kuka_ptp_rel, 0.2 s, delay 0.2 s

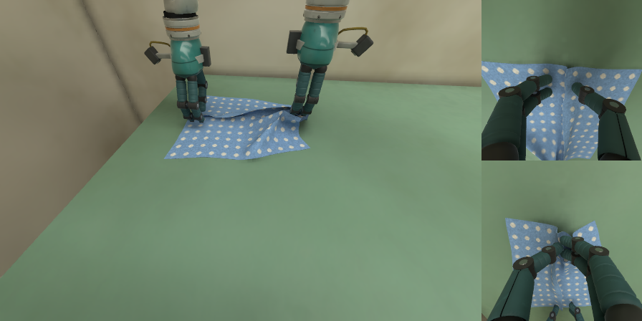R joints 87 31 -81 67 -92 78 54, 542 -74 56, 0 0 -100, -100 2 0, 0, tips 0 -6 146, 12 5 147, -12 5 147. L joints 84 39 -86 68 -89 72 44, 550 155 27, 0 0 -100, 100 -3 0, 30, tips 0 24 146, 12 -23 147, -12 -23 147. Torso joints 485. Base. Head 7 46. Camera 188 10 242, 69 8 -72, 12 -99 0

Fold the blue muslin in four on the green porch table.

L: PTP_REL {A1 -0.41, A2 -0.51, A3 -0.12, A4 -0.69, A5 -0.21, A6 -0.40, A7 -0.23}
L: GRIP(29.2)
